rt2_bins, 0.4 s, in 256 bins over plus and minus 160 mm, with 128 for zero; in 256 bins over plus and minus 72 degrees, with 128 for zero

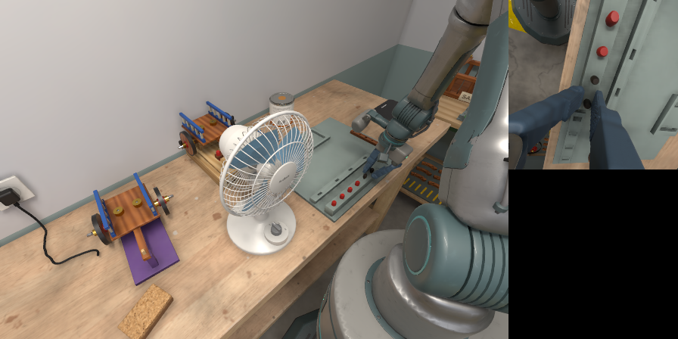R 254 -380 56, 20 -2 -98, 97 -15 21, 17. Base. Camera 131 303 658, 49 -52 -70, -75 -66 -4

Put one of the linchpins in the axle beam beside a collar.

0 128 128 127 128 128 128 228 128 128 128
